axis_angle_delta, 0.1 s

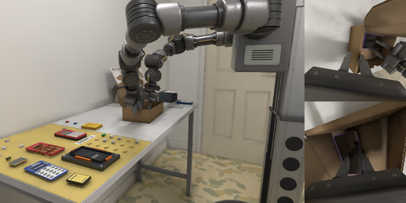R 585 -39 28, 26 -1 -97, -97 3 -26, 36. L 568 118 75, 10 -54 -84, -11 -84 53, 26. Base. Camera 185 1013 308, 31 -93 -20, -95 -32 0

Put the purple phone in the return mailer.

right position: 0.5 -0.1 -0.3; rotation: 0.57 -0.69 -0.44 0.1; gripper: 3.6
left position: 0.1 0.0 -0.3; rotation: 0.94 -0.02 0.33 0.5; gripper: 2.6
base: 0.0 0.0 0.0
